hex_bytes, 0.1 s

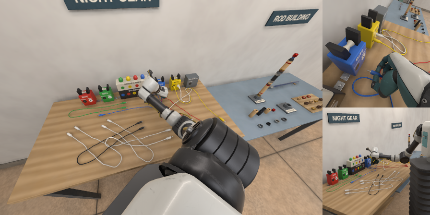R -2 592 631, -22 91 34, 95 12 27, 0, tips 18 37 106, 18 59 108, 6 45 63, -10 43 55, -22 42 50. Base. Head -51 49. Camera 627, 1 76 65, 100 -1 0

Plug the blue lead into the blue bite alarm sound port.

84D7FE81D7FC7F37EBFFF8008008008067F07F7800800800800800800800800800800800800800800
